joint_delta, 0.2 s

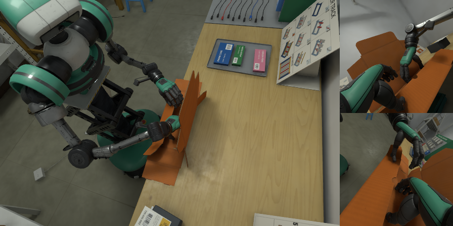R joints 39 29 -31 94 67 -78 -57, 514 -102 18, 16 0 -99, 8 100 1, 65, tips 16 7 124, 21 87 125, 4 87 125, -12 87 121, -28 89 109. L joints -3 14 -20 123 29 -31 -14, 467 8 65, 51 -44 -74, -64 38 -67, 59, tips 16 -13 122, 21 -86 125, 4 -87 125, -12 -87 121, -28 -88 109. Torso joints 232. Base. Camera 745 -468 889, -29 44 -85, 94 31 -15

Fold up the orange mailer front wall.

R500496495483497502493497t504502500i501496500m500500500l500500500 L516517487457524540480516t483515497i500500500m500500500r500500500 T499 B500500500
